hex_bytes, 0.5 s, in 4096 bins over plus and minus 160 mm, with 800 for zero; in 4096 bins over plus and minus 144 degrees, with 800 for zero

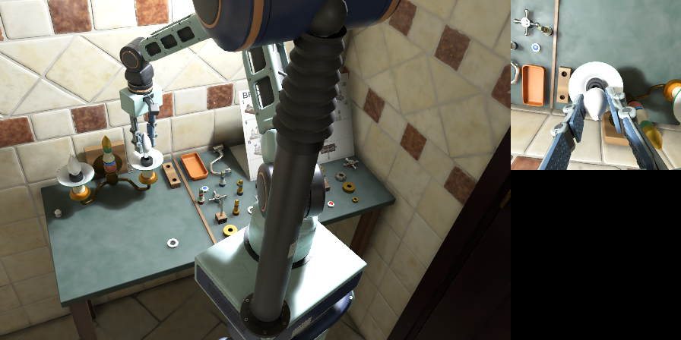R -242 842 1023, -1 100 0, -66 -1 -75, 33. Base. Camera 1049, 6 67 74, 100 -9 0

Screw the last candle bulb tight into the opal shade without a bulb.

7FA7FC89B8048027FBC9F800800800
